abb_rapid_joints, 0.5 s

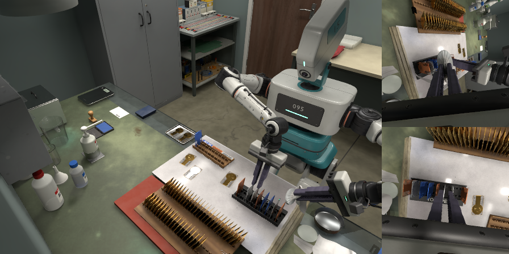R joints 118 5 -108 89 106 -76 79, 471 23 136, 21 -3 -98, 0 -100 3, 13. L joints 85 63 -70 92 131 -74 30, 495 186 223, 10 -79 -61, -1 -61 79, 10. Torso joints 251. Base. Camera 1140 313 942, -57 -55 -60, -68 73 -3
T_ROB_R: MoveAbsJ [117.6,5.2,-107.9,88.7,106.2,-76.4,78.6], vmax, fine, tool0;
T_ROB_R: g_MoveTo 12.7;
T_ROB_L: MoveAbsJ [85.4,63.3,-70.5,92.3,130.9,-73.7,30.3], vmax, fine, tool0;
T_ROB_L: g_MoveTo 9.5;
Set_torso [251.1];
Set_base [0.0,0.0,0.0];

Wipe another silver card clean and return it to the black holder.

T_ROB_R: MoveAbsJ [115.6,5.2,-109.0,90.0,104.0,-74.1,80.2], vmax, fine, tool0;
T_ROB_L: g_MoveTo 0.0;
Set_base [-0.1,0.0,0.0];
